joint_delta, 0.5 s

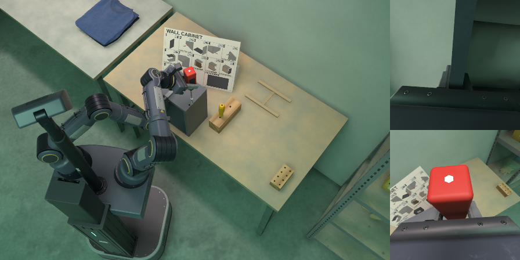R joints -38 -11 -20 110 -74 77 -98, 403 -389 486, 45 -64 -63, -81 -58 0, 42. L joints -66 72 -14 97 33 -63 78, 479 -276 272, 87 -50 0, 0 0 -100, 16. Torso joints 571. Base. Camera -528 -621 1924, 44 11 -89, 17 -98 -4

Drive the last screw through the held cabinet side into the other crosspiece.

R500526503522498479538490 L500498499502498501499484 B500500500
